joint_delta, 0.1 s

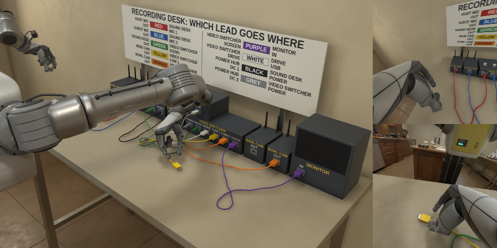R joints 91 35 -114 60 -49 101 54, 572 -201 906, -11 -41 -91, -96 26 0, 15, tips 15 28 134, 16 72 135, 7 47 80, -11 44 71. L joints 112 118 -108 124 -105 54 -97, 496 438 1092, 27 -32 -91, -77 -64 0, 7, tips 17 -34 122, 18 -68 123, 7 -47 80, -11 -43 71. Torso joints 700. Base. Camera -236 -1012 1609, 65 61 -45, 68 -73 0

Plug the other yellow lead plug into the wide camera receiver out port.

R499501500501499499500501t500499500i500502500m500500500r500500500 L500500500500500500500499t500500500i500500500m500500500r500500499 B500500500
